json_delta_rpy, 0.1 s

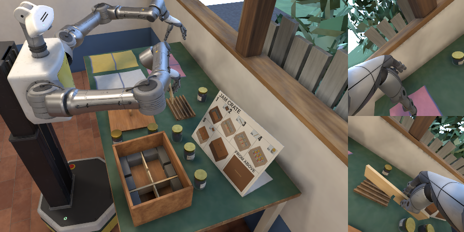R 607 28 242, 1 1 -100, 100 8 1, 2, tips 17 39 134, 25 58 135, 6 57 135, -11 55 132. L 710 461 302, 0 0 -100, -100 -9 0, 104, tips 9 10 133, 25 -112 135, 6 -113 135, -11 -113 131. Base. Camera 405 -1022 1046, 15 72 -68, 98 -19 2

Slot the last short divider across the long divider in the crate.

{"right": {"position": {"x": -8.3, "y": -14.6, "z": -0.4}, "rotation": {"roll": -0.1, "pitch": -0.1, "yaw": -3.1}, "grip": 0.00, "thumb": {"thumb_x": -1.0, "thumb_y": 0.0, "thumb_z": -0.8}}}
